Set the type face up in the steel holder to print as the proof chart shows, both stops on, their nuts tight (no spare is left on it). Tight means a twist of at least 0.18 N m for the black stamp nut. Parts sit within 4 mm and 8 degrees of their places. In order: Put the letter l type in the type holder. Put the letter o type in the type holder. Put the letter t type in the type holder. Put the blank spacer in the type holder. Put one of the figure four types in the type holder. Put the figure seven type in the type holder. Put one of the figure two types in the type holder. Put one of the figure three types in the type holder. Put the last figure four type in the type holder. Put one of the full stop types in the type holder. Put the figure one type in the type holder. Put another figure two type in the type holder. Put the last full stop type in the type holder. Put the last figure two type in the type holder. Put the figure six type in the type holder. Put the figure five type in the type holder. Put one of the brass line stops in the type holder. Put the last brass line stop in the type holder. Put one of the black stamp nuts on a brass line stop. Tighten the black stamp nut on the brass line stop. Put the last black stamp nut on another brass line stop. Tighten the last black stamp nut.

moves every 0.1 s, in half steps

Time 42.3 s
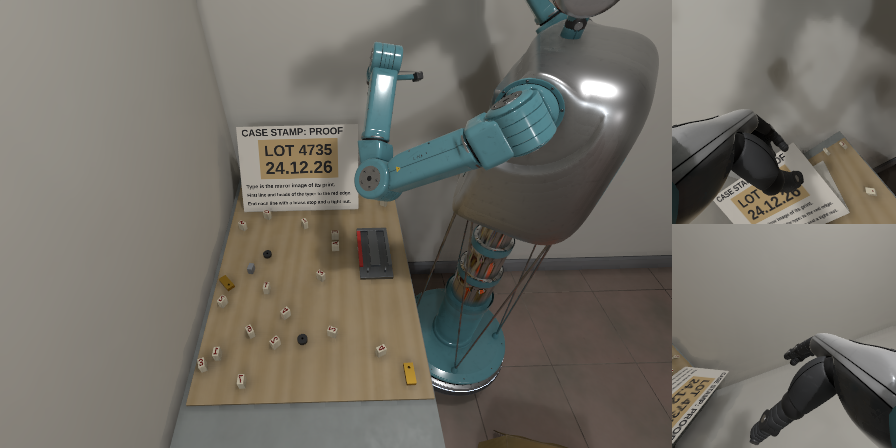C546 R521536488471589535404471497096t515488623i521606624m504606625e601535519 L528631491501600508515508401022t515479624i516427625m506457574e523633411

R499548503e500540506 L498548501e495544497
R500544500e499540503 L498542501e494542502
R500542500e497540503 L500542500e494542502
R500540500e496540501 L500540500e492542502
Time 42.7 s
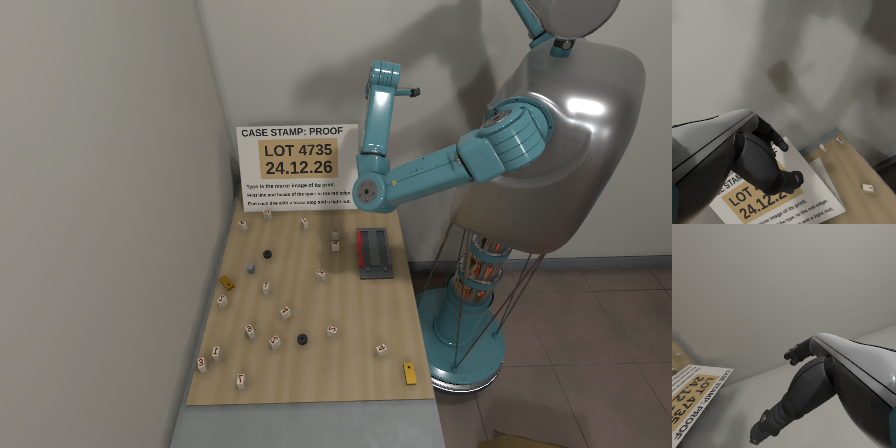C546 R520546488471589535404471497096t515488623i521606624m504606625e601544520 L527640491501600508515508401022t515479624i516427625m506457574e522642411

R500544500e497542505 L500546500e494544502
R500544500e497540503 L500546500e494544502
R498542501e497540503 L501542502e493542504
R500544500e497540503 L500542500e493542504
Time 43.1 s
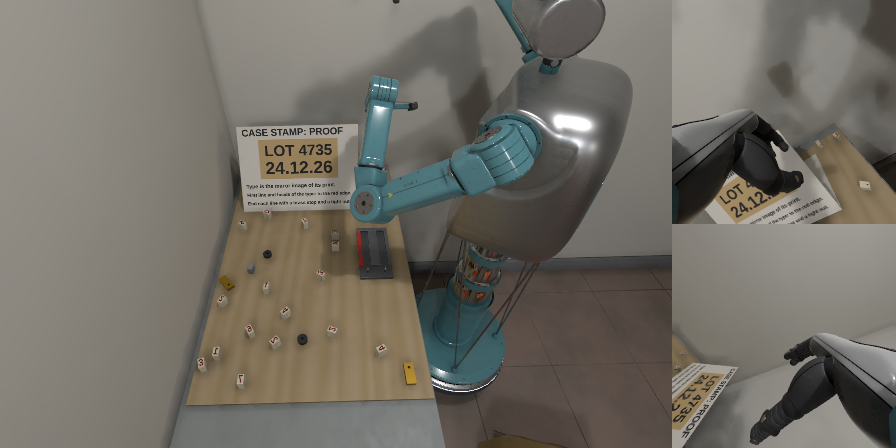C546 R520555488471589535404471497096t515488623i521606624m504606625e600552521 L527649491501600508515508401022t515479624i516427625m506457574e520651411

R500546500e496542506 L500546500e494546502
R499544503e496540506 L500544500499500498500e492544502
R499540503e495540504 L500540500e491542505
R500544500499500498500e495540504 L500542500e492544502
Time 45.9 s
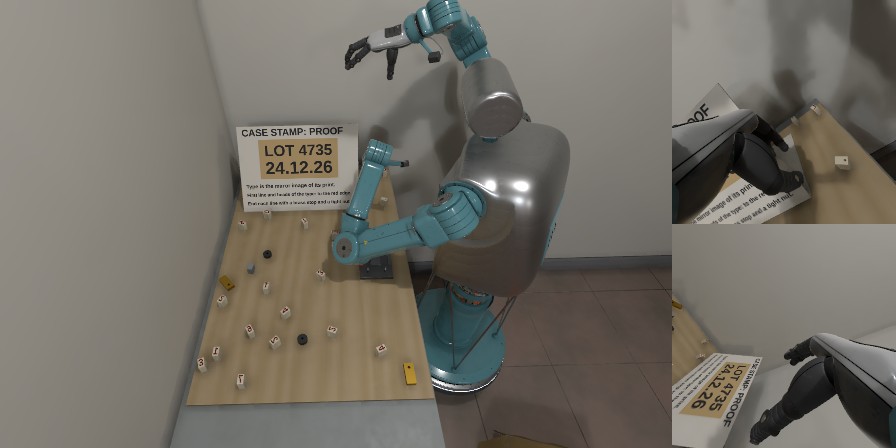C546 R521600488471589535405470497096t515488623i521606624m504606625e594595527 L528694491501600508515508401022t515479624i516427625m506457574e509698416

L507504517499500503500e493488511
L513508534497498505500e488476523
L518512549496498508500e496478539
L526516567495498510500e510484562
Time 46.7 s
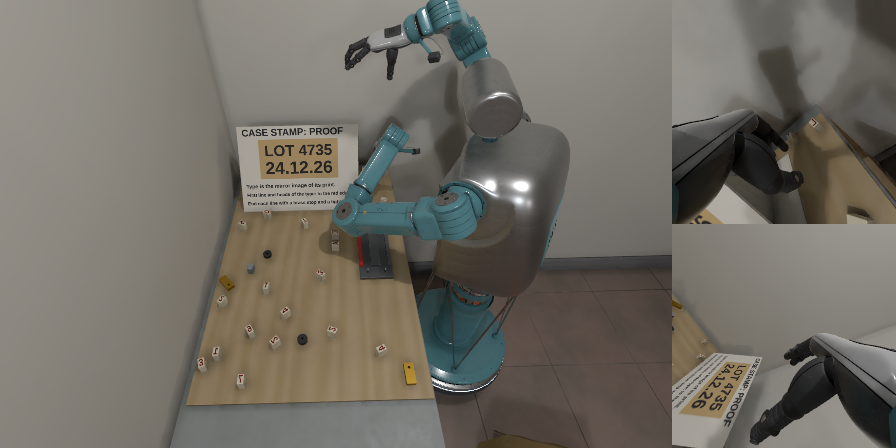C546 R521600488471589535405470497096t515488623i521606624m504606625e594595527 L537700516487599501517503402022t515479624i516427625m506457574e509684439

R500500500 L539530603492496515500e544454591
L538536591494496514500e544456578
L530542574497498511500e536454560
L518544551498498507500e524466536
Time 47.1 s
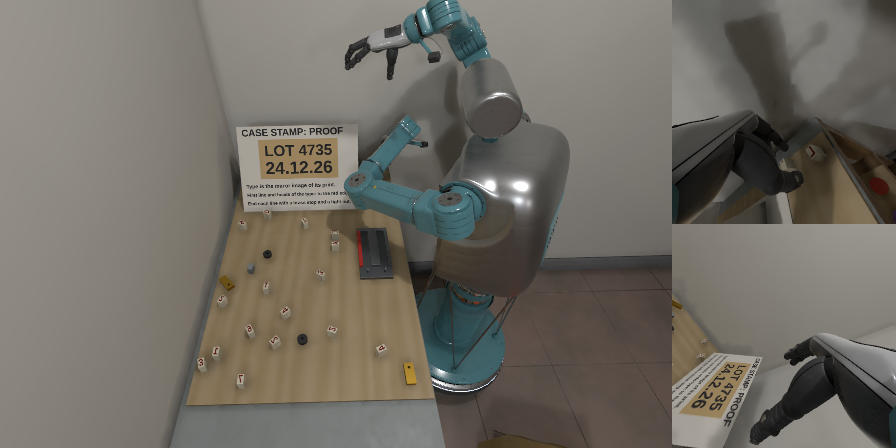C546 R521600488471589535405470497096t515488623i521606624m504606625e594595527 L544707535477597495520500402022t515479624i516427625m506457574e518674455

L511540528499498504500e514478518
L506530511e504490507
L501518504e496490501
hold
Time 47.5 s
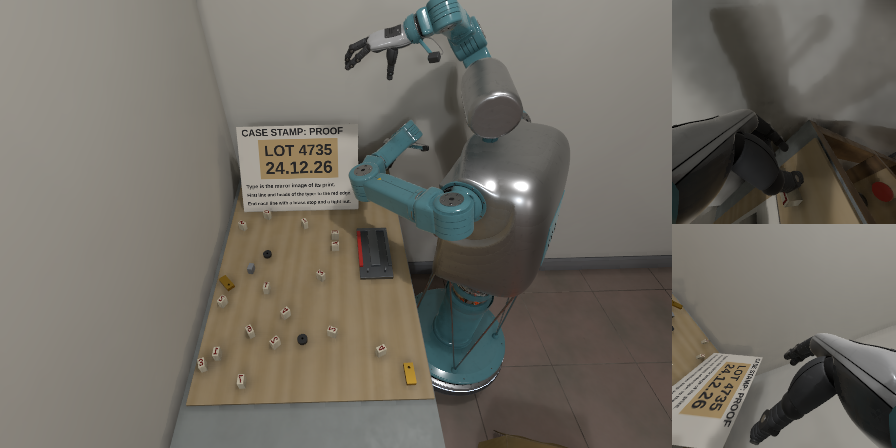C546 R521600488471589535405470497096t515488623i521606624m504606625e594595527 L546714539475597494521500402022t515479624i516427625m506457574e520671458

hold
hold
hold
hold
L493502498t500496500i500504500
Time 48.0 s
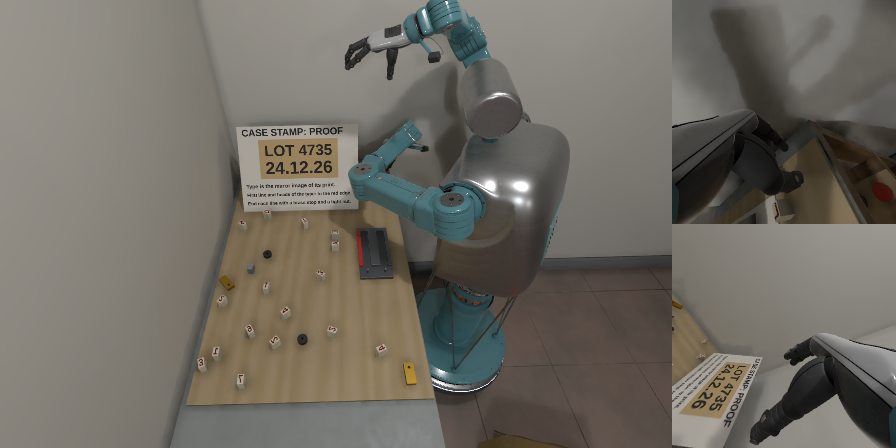C546 R521600488471589535405470497096t515488623i521606624m504606625e594595527 L546714539475597495521500402022t515479624i516427625m506457574e520670458

L485502492t500497500m500500499
L472500486500498500500t500499500i500502500m500499500
L463500483t500499500i500502500m500499500
L455502479500496500500t500496500i500505499m500500498
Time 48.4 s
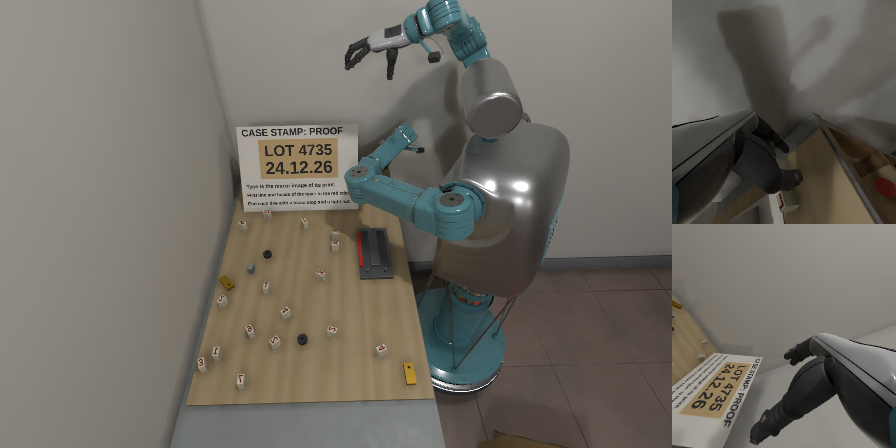C546 R521600488471589535405470497096t515488623i521606624m504606625e594595527 L540714536475597495521500402018t515476624i516431625m506456574e516671455

L450502476500496500500t500501500i500501500m500501500
L450502476500496500500t500496499i500504499m500501499
L458502480t499501500i499498500m500500501
L468504485500498500500
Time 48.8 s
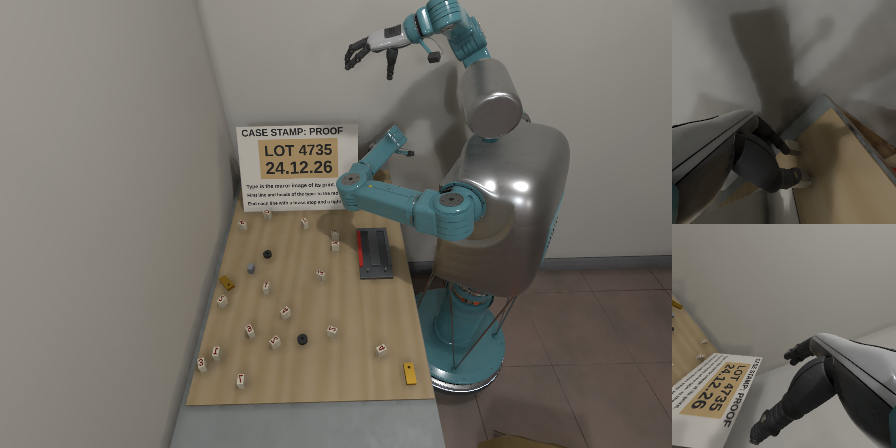C546 R521600488471589535405470497096t515488623i521606624m504606625e594595527 L530714532475597494524500403013t515474624i516434625m506457573e510671448

L480506490
L490510495
L496516499e499500498
L500522500
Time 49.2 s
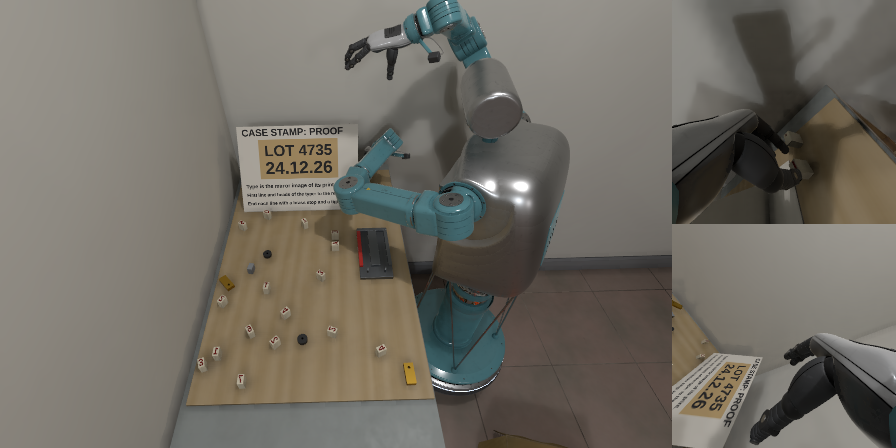C546 R521600488471589535405470497096t515488623i521606624m504606625e594595527 L528717530475597494524500403016t515475624i515432625m506456574e509672446

L500524500t500498500i500501500
L502522499t500496500i500504500
L500516500
Lt500496500i500504500
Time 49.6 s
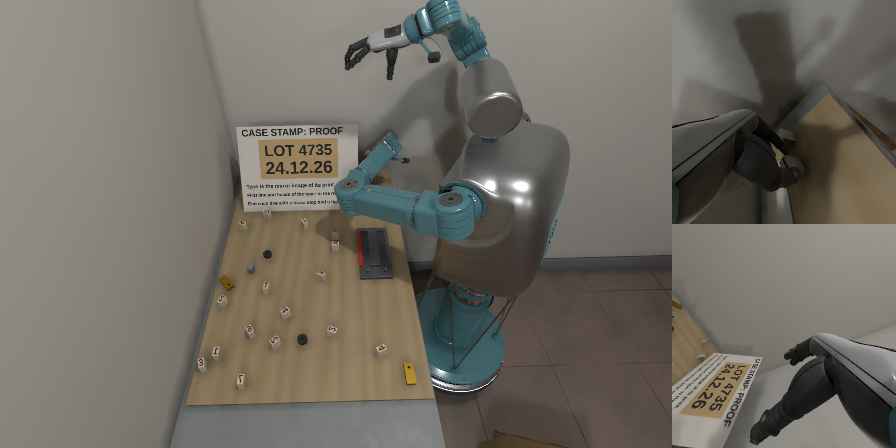C546 R521600488471589535405470497096t515488623i521606624m504606625e594595527 L528721530475597494524500403012t515472624i515434625m506456574e509674446

L500504500t500497500i500504500
Lt500501500i500499500
Lt501498499i501503499m500500499
Lm500500497
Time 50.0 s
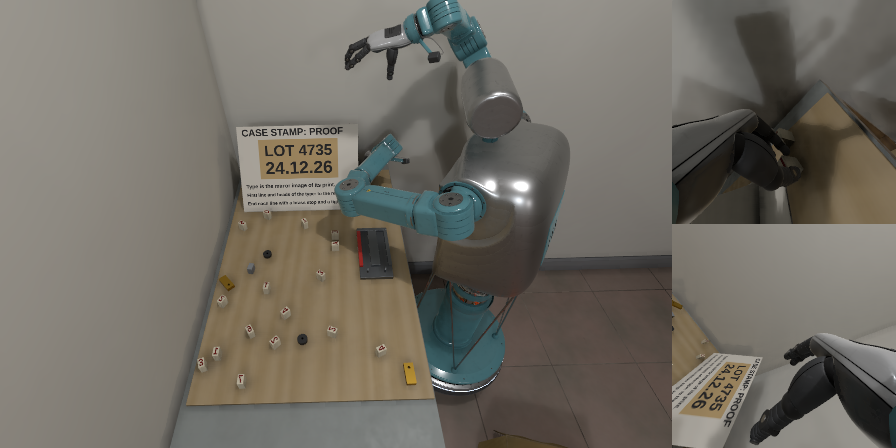C546 R521600488471589535405470497096t515488623i521606624m504606625e594595527 L528721530475597494524500403011t515472624i515435625m506456574e509674446

Lt500497499
Lt500498500m500500497
Lt500501501i499499501m500500503
Lt500499501i500501501
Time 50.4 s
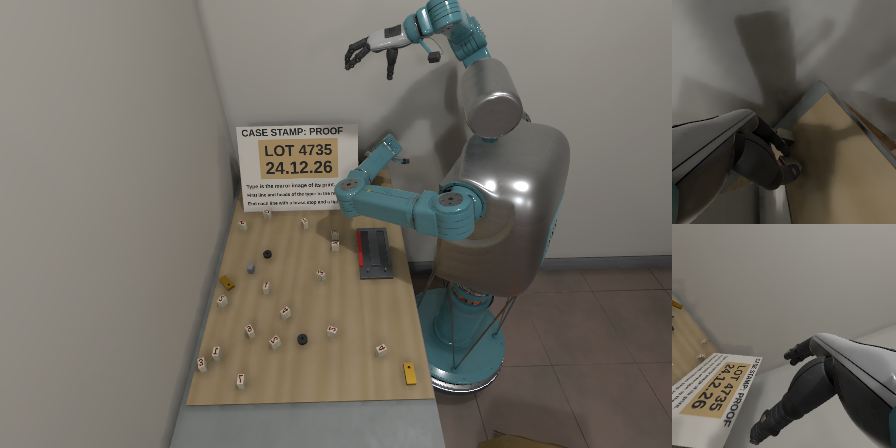C546 R521600488471589535405470497096t515488623i521606624m504606625e594595527 L528721530475597494524500403007t515469624i516438625m506456571e509674446

Lt500497501i500502501
L501494502t500496500i500505500
L500484500t500495500i500505500
L500468500t500495500i501506500
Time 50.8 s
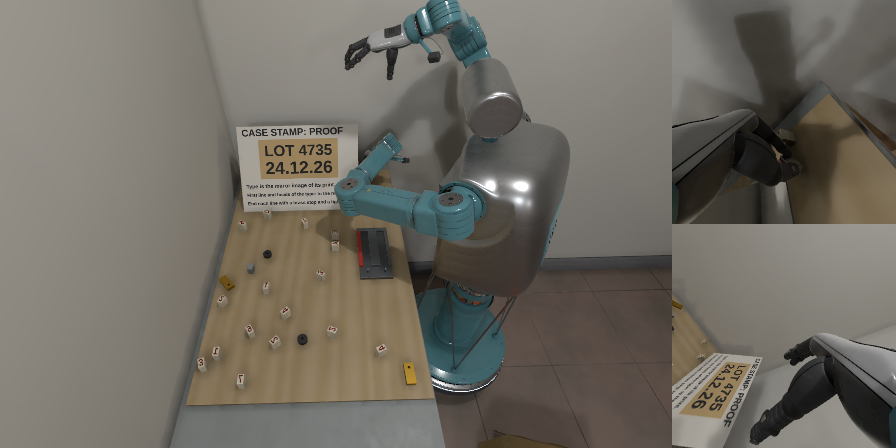C546 R521600488471589535405470497096t515488623i521606624m504606625e594595527 L528720531475597494524500403002t515466624i516442626m506456574e509674446

L501450497497498499500i501505500
L507434483495496497500t500496500i501506500
L516426457491492497500t499495500
L523432434486488496500e486458494
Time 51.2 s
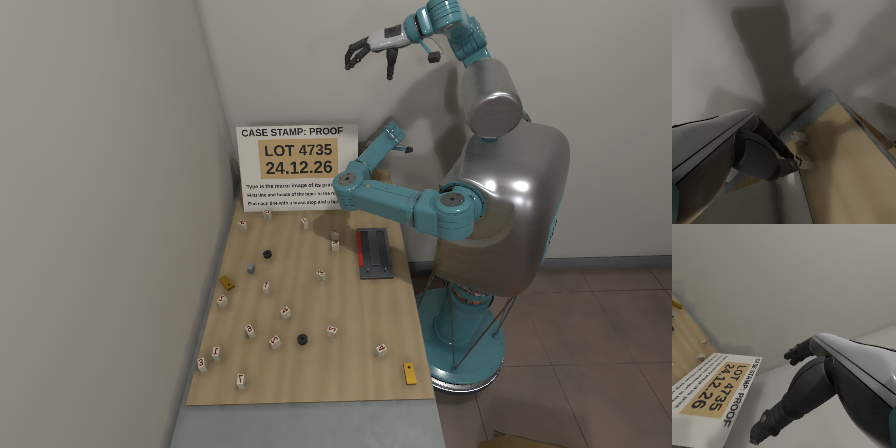C546 R521600488471589535405470497096t515488623i521606624m504606625e594595527 L529707526477597490527497404000t515461625i517448626m506456574e508668446

L517460448487490498500t500498499i500503499
L507488477t501494498i501508498m500500498
L501502496497498499500m500500497
Lt501495498i501506498m500500497
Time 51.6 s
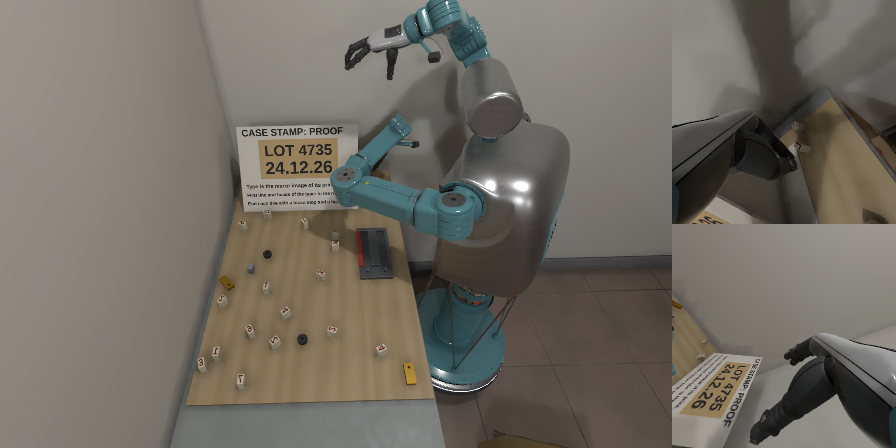C546 R521600488471589535405470497096t515488623i521606624m504606625e594595527 L532702519478596484531491405000t515460625i517450625m506456573e506664446

Lt500496499i500502499m500500497
Lt500496499i500501500
Lt500496499i500499500m500500501
Lt500496499
Lt500496499i500501500m500500502
Lt500497499i500499500
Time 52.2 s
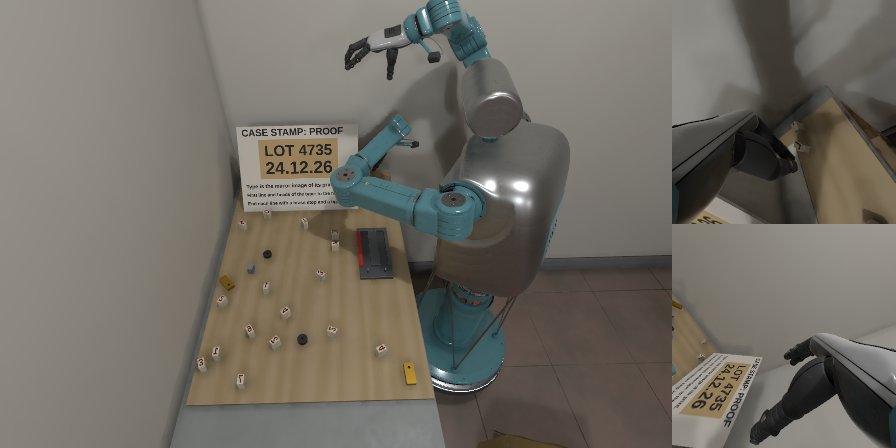C546 R521600488471589535405470497096t515488623i521606624m504606625e594595527 L532702519479596484532491406000t515461625i517450625m506456572e506664445

Lt500495499i500501500m500500501
Lt501494498i501504498m500500499
L497500503500496500500t500498499i500502499m500500499
L493502511503492501500t500508500i499491501m500500501
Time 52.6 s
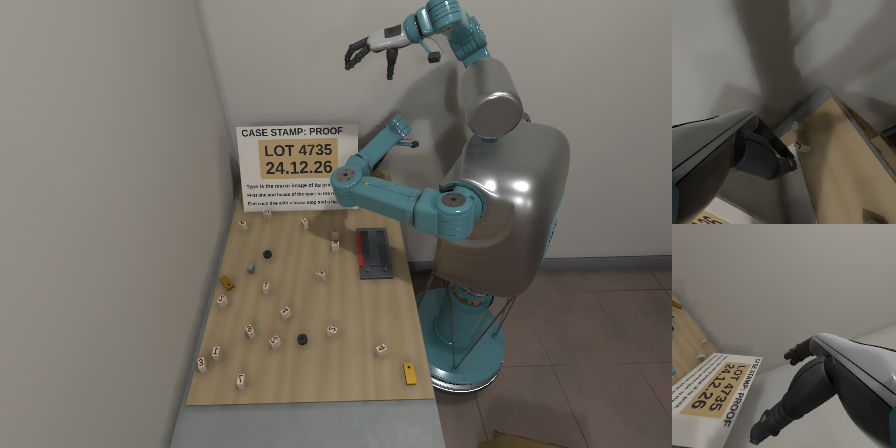C546 R521600488471589535405470497096t515488623i521606624m504606625e594595527 L531702519479596484532491406000t515460624i517448625m506456572e507664446

L486506521505484503500t500518500i498480501m500500502
L478510535508474504500t500519500i499480500m500500503
L472520543508468506500t500513500
L470534545508466506500e529506533
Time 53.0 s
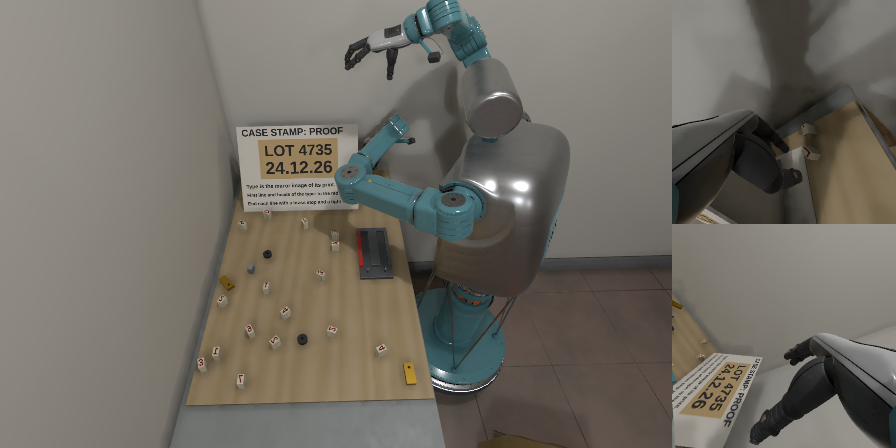C546 R521600488471589535405470497096t515488623i521606624m504606625e594595527 L527705526479597484548496412020t515478624i515428626m507456574e510665450

L478542535506472504500e523498526
L487542519505484503500e513498515
L494532506503494501500t501500500i500501500
L499520503t501499500
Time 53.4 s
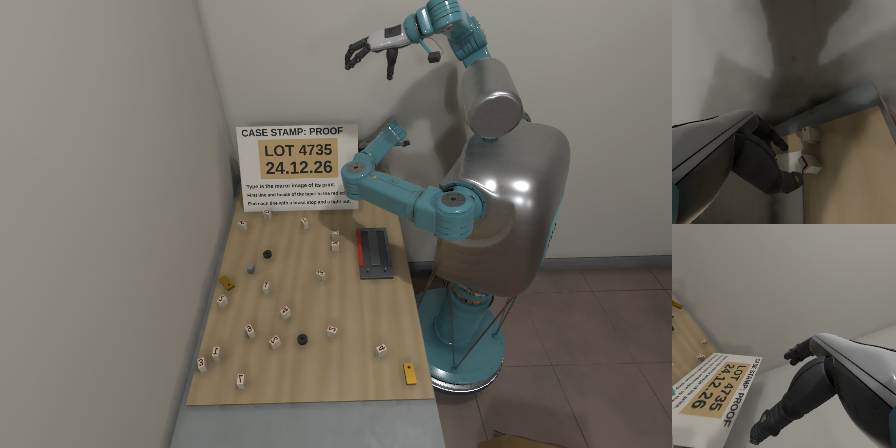C546 R521600488471589535405470497096t515488623i521606624m504606625e594595527 L524713531479597484560500420023t515480624i515427626m507456575e514666454

L500510500
L500504500t500499500
hold
hold
hold
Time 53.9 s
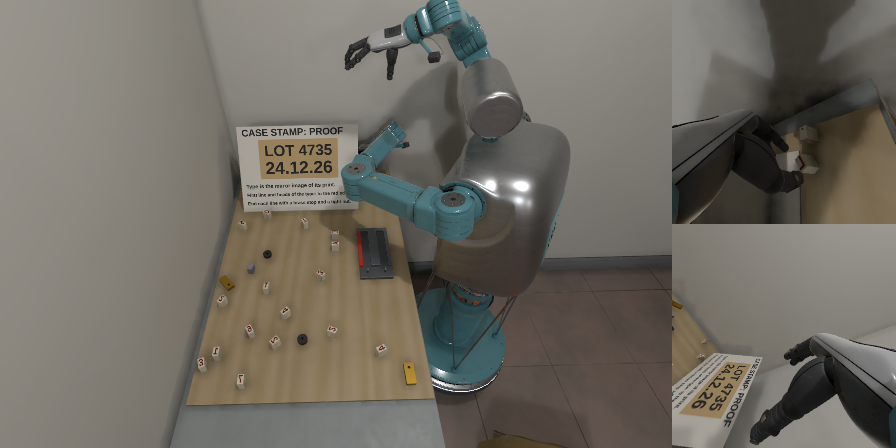C546 R521600488471589535405470497096t515488623i521606624m504606625e594595527 L524714531479597484560500420022t515479624i516427626m507456575e514666454

L500510500
L502520499501498502500
L502526499
L502524499500500500500t500497500i500503500
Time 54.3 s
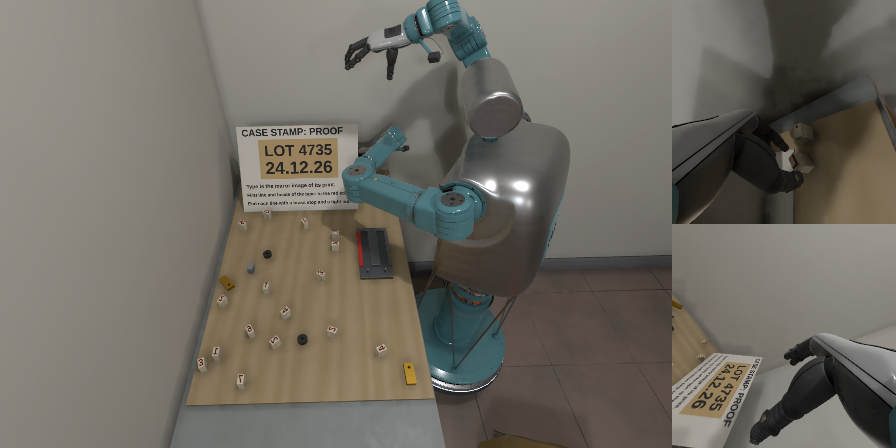C546 R521600488471589535405470497096t515488623i521606624m504606625e594595527 L524718531479596484560500420022t515479624i516428626m507456575e514668454

L500520500t500495500i500506500
L498514501
L500508500t500496500i500506500
Lt500496500i500506500
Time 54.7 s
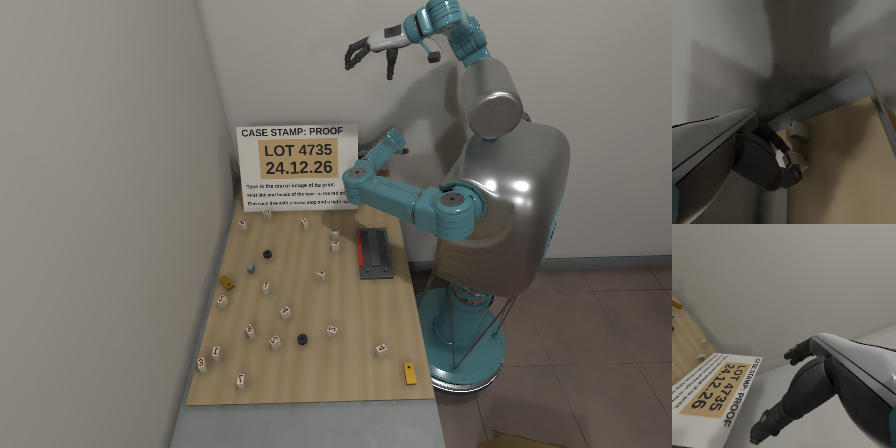C546 R521600488471589535405470497096t515488623i521606624m504606625e594595527 L524721531479597484560500420013t515473624i516435626m507456575e515670453

Lt500496500i500506500
Lt499500500i500502500
Lt500496499i500505498m500500498
Lt500495499i500506498m500500497
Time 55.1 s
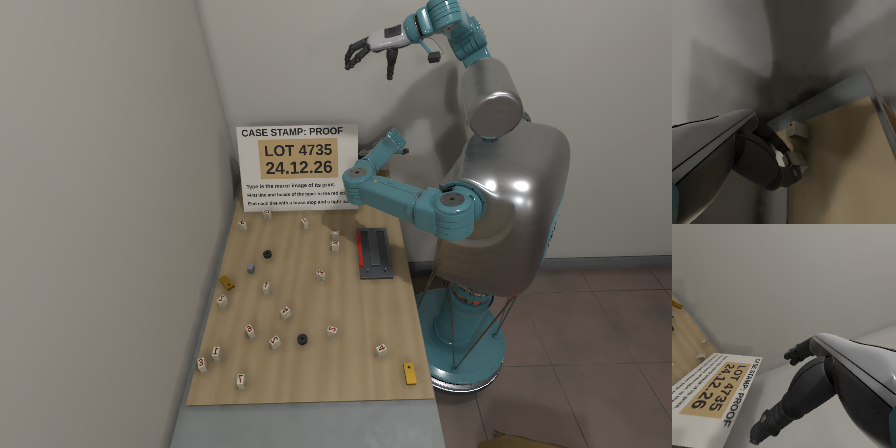C546 R521600488471589535405470497096t515488623i521606624m504606625e594595527 L524721531479597484560500420011t515473625i515437625m507456574e515670453

Lt501493498i501506498m500500497
L498494501m500500497
L500486500m500500497
L500468500t500494499m500500497
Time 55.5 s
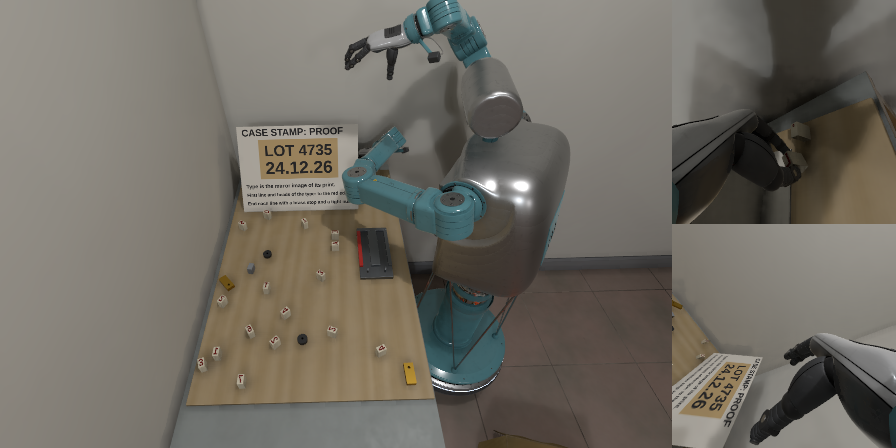C546 R521600488471589535405470497096t515488623i521606624m504606625e594595527 L524719531479597484560500420010t515472624i516437625m507456570e515669453

L501450497500502500500
L507436481497508497500m500500497
L515430455494518494500e465462471
L525440427488530489500e453466452
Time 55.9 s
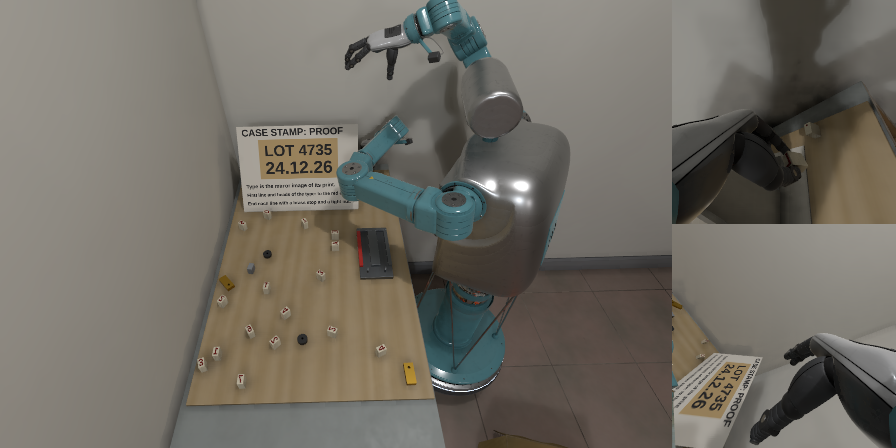C546 R521600488471589535405470497096t515488623i521606624m504606625e594595527 L526705525480597484552496415010t515472624i516437625m507456567e510663451

L533462401483540487500e448482437
L534484384481536485500e452498429
L526494378481520487500e460504429
L513498376484494490500e466496433
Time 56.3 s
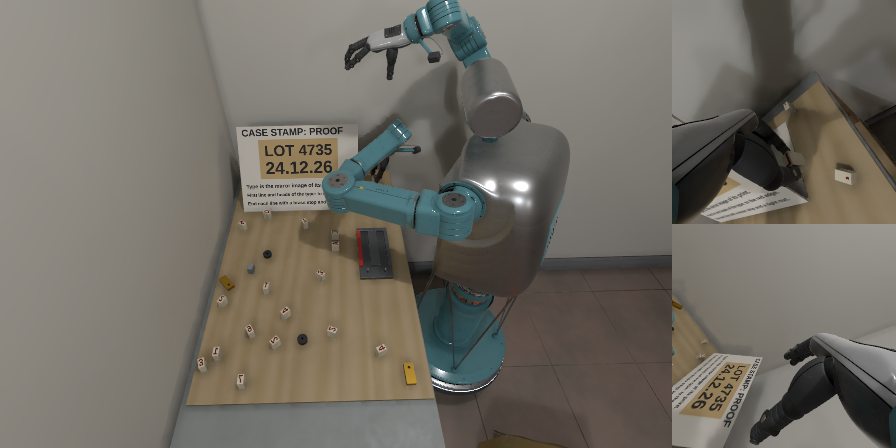C546 R521600488471589535405470497096t515488623i521606624m504606625e594595527 L532702501485596476534482408010t515472624i516437625m507456566e501662437

L496502375487464494500e466466435
L478504379493438498500e472434438
L466502389496420501500e480416444
L461500397497410503500e488410449
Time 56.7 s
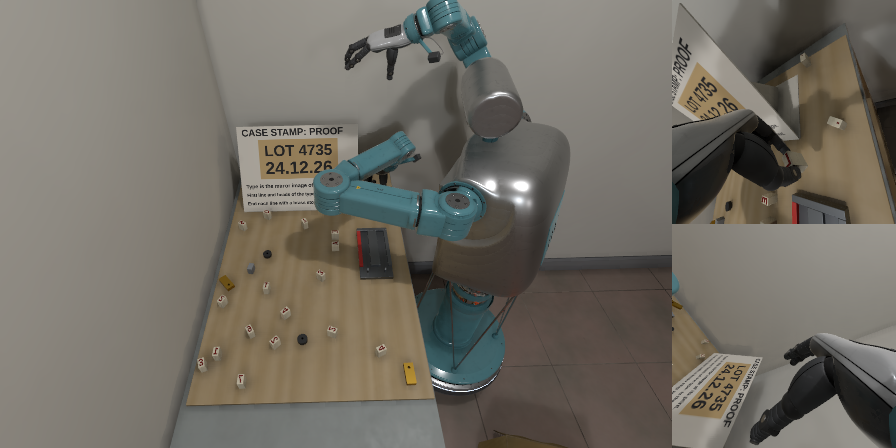C546 R521600488471589535405470497096t515488623i521606624m504606625e594595527 L528702476499595470571479433010t515472624i516437625m507456566e495650423

L459502404497406505500e497412457
L459504412497410505500e504420461
L463506424497418505500e507426462
L470514440497436505500e506452473
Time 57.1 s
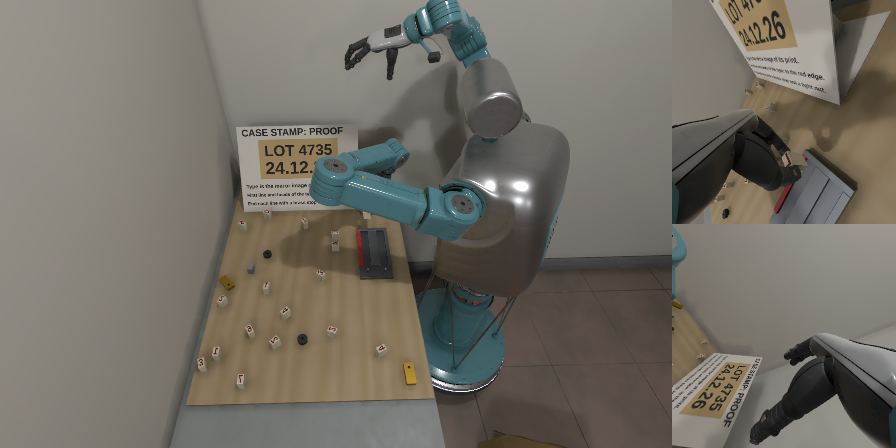C546 R521600488471589535405470497096t515488623i521606624m504606625e594595527 L521703459514595473597482486010t515472624i516437625m507456566e495634414

L480528458497456503500e499488484
L488532476498474501500
L495524491
L499512498
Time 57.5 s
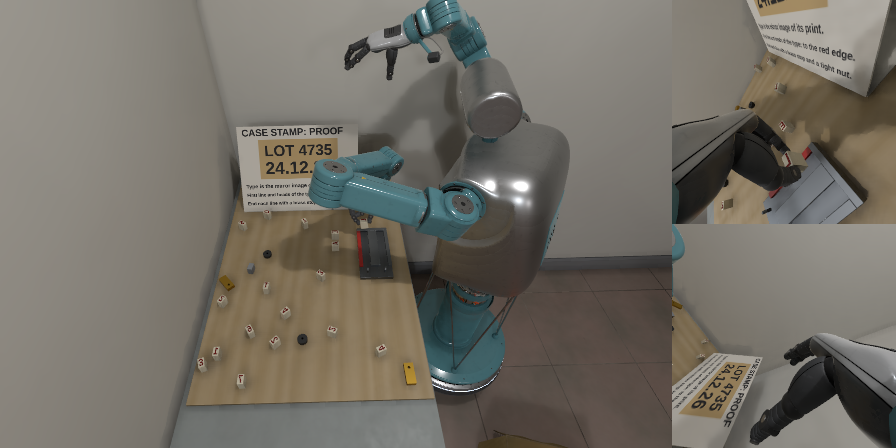C546 R521600488471589535405470497096t515488623i521606624m504606625e594595527 L519709455517595475598482501010t515472624i516437625m507456566e494634412

hold
hold
hold
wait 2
L500512500498498501500t501494499
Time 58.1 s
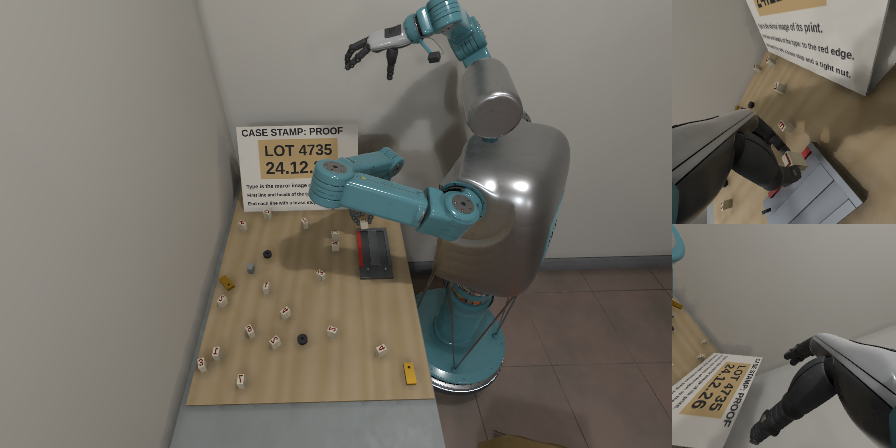C546 R521600488471589535405470497096t515488623i521606624m504606625e594595527 L519709455517595475598483501010t515472624i516437625m507456566e494634412

L502526499496498501500
L502532499496498501500
L501530502
L499522503
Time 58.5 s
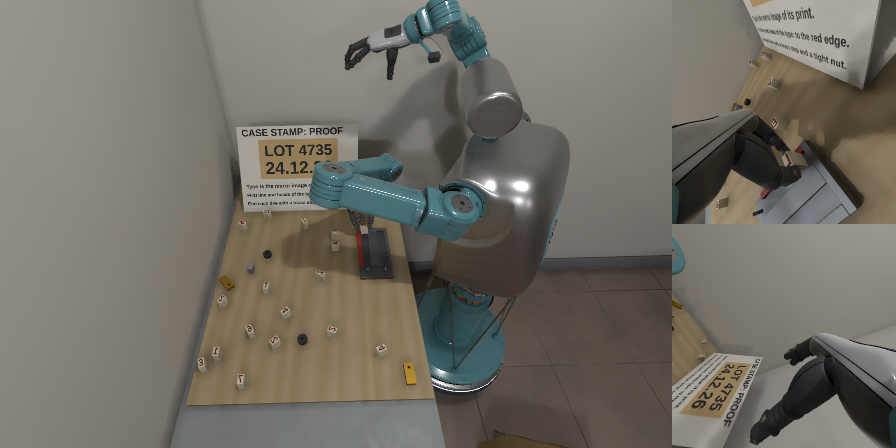C546 R521600488471589535405470497096t515488623i521606624m504606625e594595527 L519715455517595473599483503010t515472624i516437625m507456566e494638416

L498512501
L496506501
L494502502501500504500
L501502502500500515500
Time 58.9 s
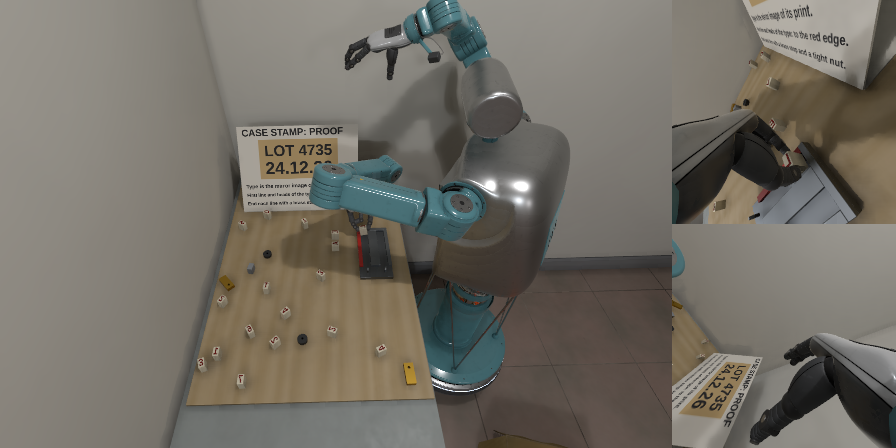C546 R521600488471589535405470497096t515488623i521606624m504606625e594595527 L518716455515595473599485503011t515472625i516438625m507456566e494639416

L507502502499500523500
L509506503499500523500e516494556
L508506506500500519500e516490549
L505506503499500511500e516488537
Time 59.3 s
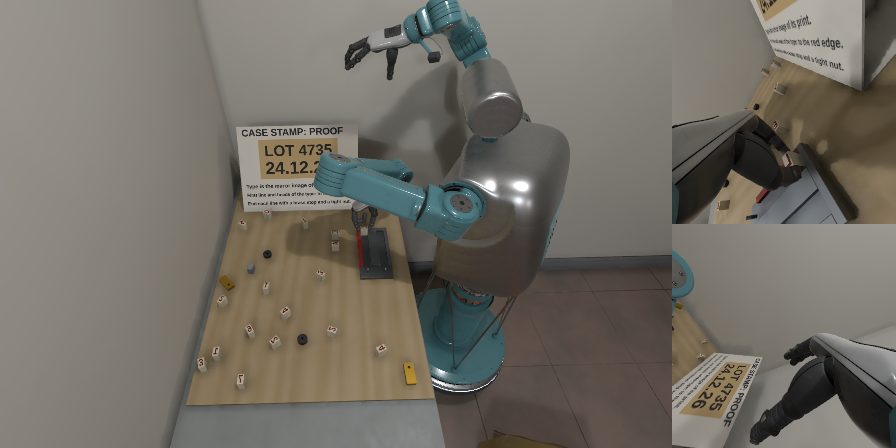C546 R521600488471589535405470497096t515488623i521606624m504606625e594595527 L520717456501596473600500503011t515472625i516438625m507456566e497638426

L503506501t501495499i500504499
L500504500t500498500i500501500
Lt500501500i500499500
Lt500502500i500499500
Lt500502500i500498500
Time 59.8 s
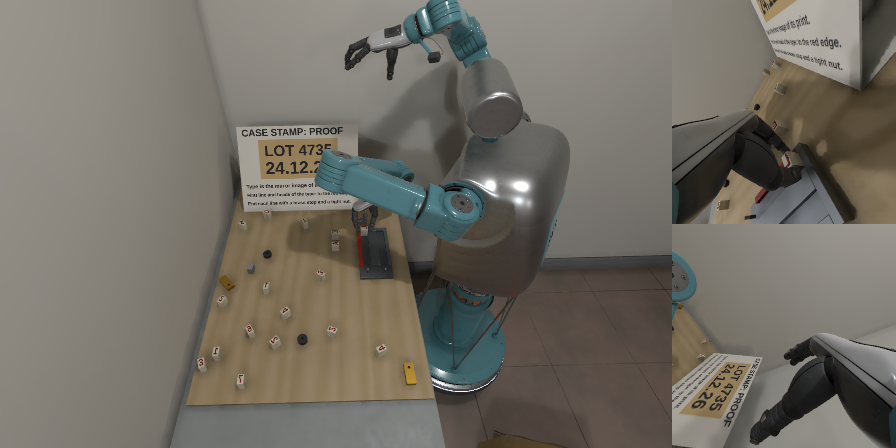C546 R521600488471589535405470497096t515488623i521606624m504606625e594595527 L520718456500596473600501503013t515474625i515436625m507456566e498637428

Lt500503500i500498500
Lt500505500i500494500m500500501
Li500494500m500500502
Lt501502500i500495500m500499504
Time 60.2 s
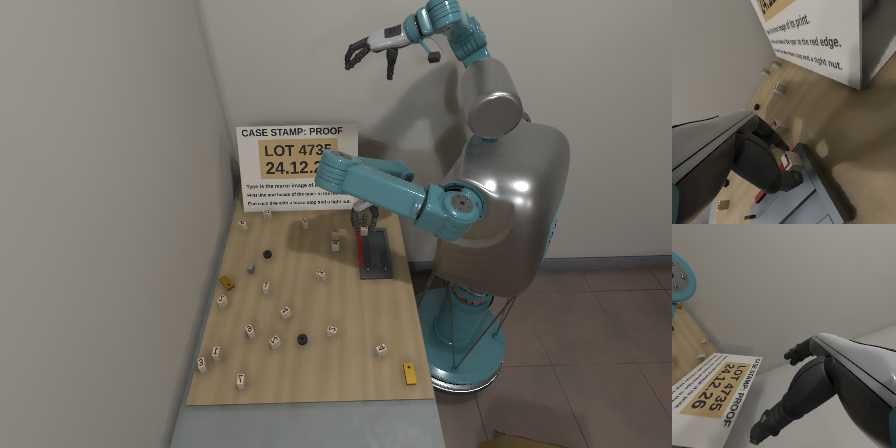C546 R521600488471589535405470497096t515488623i521606624m504606625e594595527 L520718456500596473600501503020t515479625i515430625m507456568e498637428

Lm500500506
hold
Lm499501503
hold
Lm500500501
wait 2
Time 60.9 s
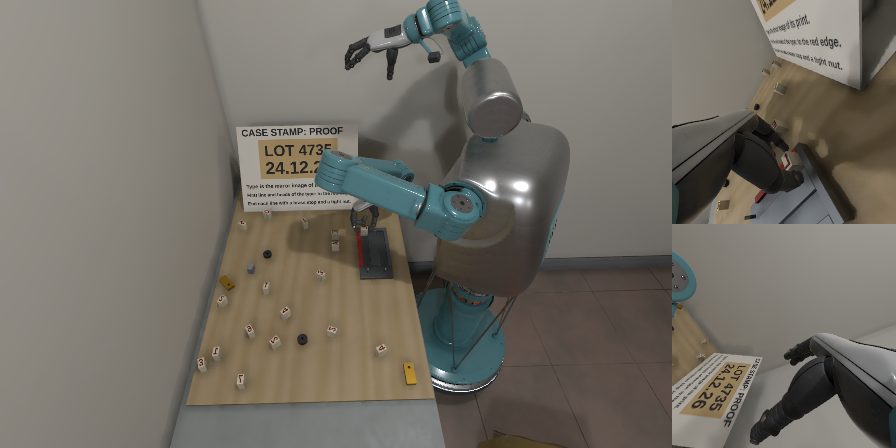C546 R521600488471589535405470497096t515488623i521606624m504606625e594595527 L520718456500596473600501503021t515479625i516428626m506456574e498637428

L500490500e501486497
L500478500
L496460501
L485448505500502500500e508448479
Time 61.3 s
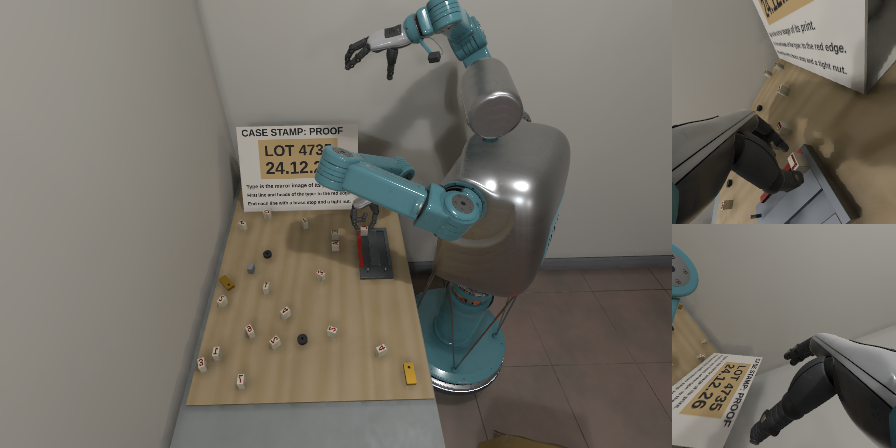C546 R521600488471589535405470497096t515488623i521606624m504606625e594595527 L519714456500596473600501503021t515479625i516428626m507456574e498634427

L452450513502504499500e509440462
L419462522503504501500e500458448
L393480528503504501500e487492441
L382494532502506499500e483514449
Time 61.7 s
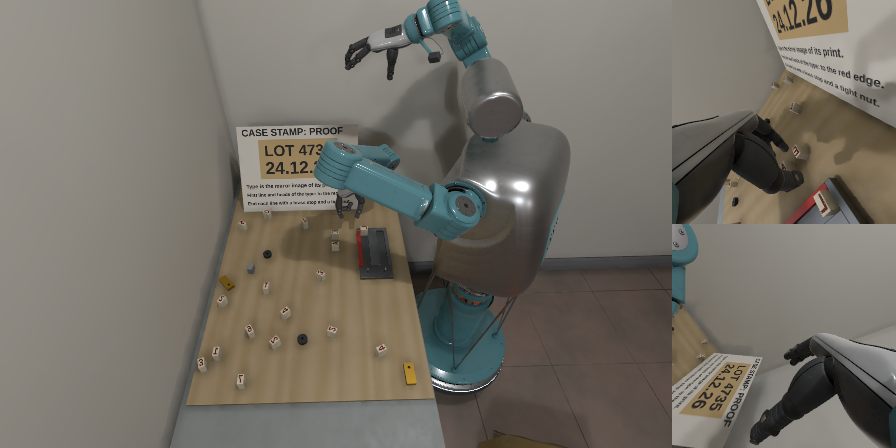C546 R521600488471589535405470497096t515488623i521606624m504606625e594595527 L504706460499597474600501500021t515479625i516428626m507456574e498625417

L378498533504508499500e486516458
L379498535504508501500e489516472
L378500533507510502500e490516482
L376502534507514502500e494520487
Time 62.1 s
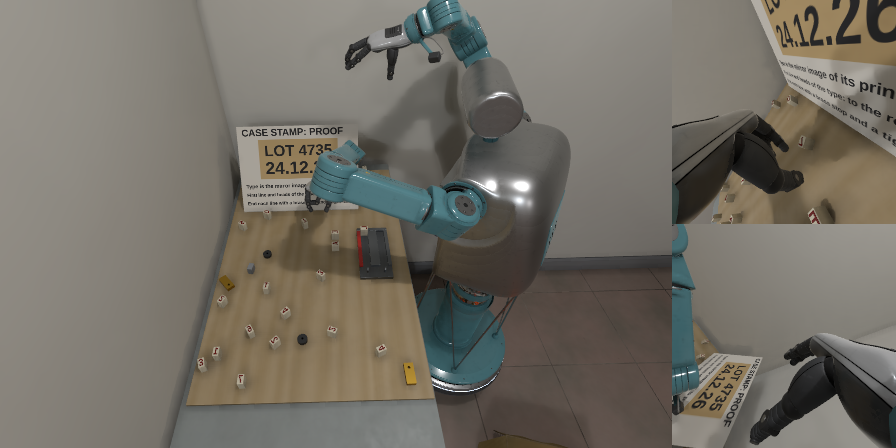C546 R521600488471589535405470497096t515488623i521606624m504606625e594595527 L479705467499597477600500495021t515479625i516428626m507456574e496629411

L376502534511518501500e493522490
L378500533513524500500e491526486
L378500533518534498500e491530478
L382504532522542495500e489536480
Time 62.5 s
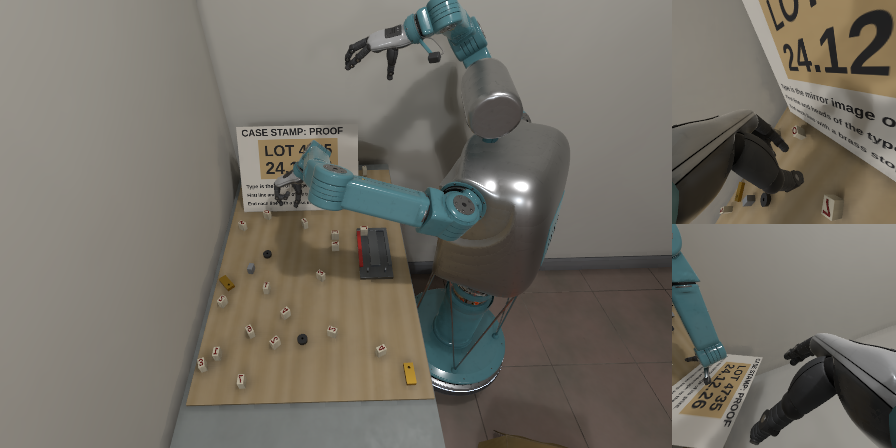C546 R521600488471589535405470497096t515488623i521606624m504606625e594595527 L453705475497599485597500478021t515479625i516428626m507456574e494634408

L397512525521544493500e491538486
L420524519519540494500
L445534513516528497500
L468538510510516499500
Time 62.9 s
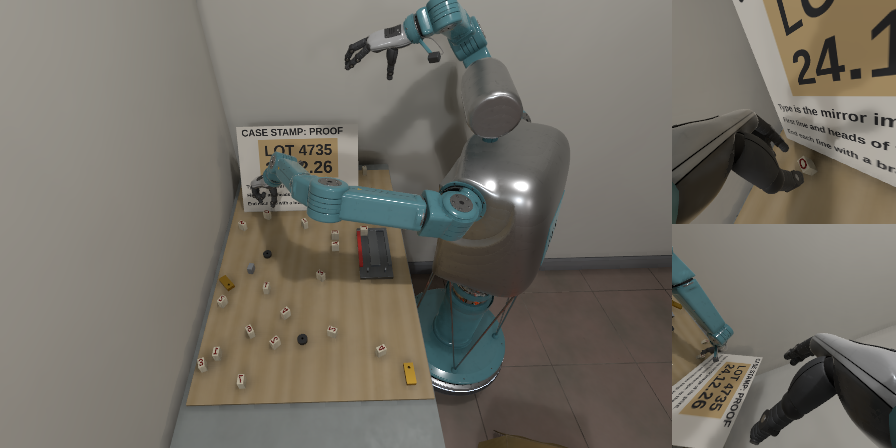C546 R521600488471589535405470497096t515488623i521606624m504606625e594595527 L435709479499600498588499453021t515479625i516428626m507456574e492643407

L487532506
L497520505
L500510500502500499500
L500504500
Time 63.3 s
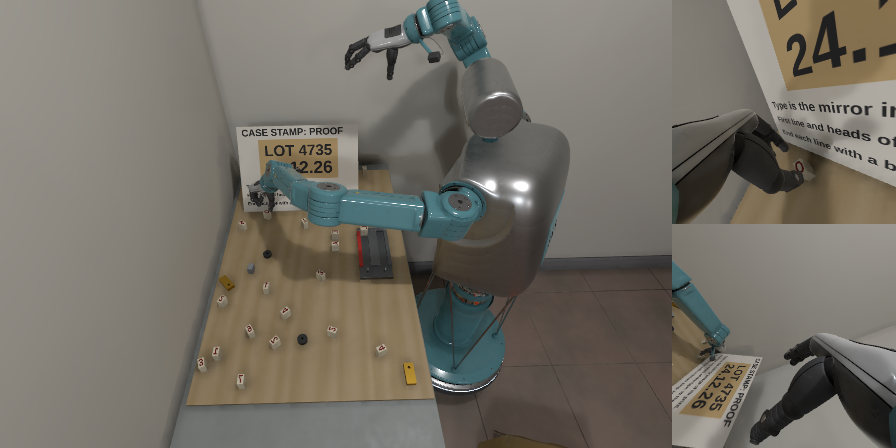C546 R521600488471589535405470497096t515488623i521606624m504606625e594595527 L434714480500600500587500450021t515479625i516428626m507456574e492646408

hold
hold
hold
L504512499500502500500
L506522498
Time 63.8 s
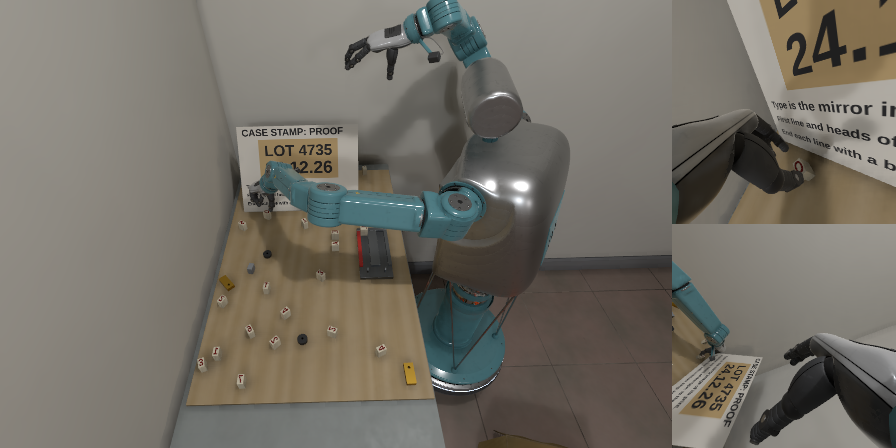C546 R521600488471589535405470497096t515488623i521606624m504606625e594595527 L434715480500600500586500450021t515479625i516428626m507456574e492647408

L504528499500502500500
L500526500t500496500i500503500
L500522500t500494500i500505500
L500516500t500494500i500505500
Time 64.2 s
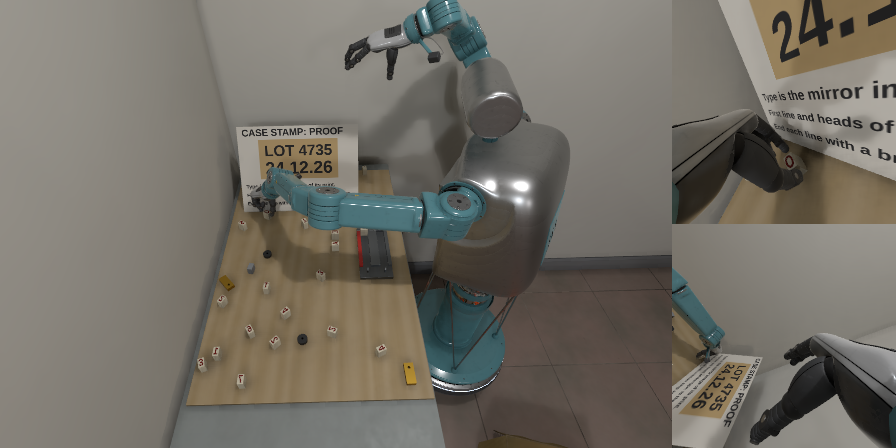C546 R521600488471589535405470497096t515488623i521606624m504606625e594595527 L434720480500600500586500449017t516475625i516431626m507456574e492649408

L500508500t500495500i500505500
L500504500t500495500i500505500
Lt500495500i500505500
Lt500498499i500503499
Lt500495498i500506498m500500498
Lm500500497
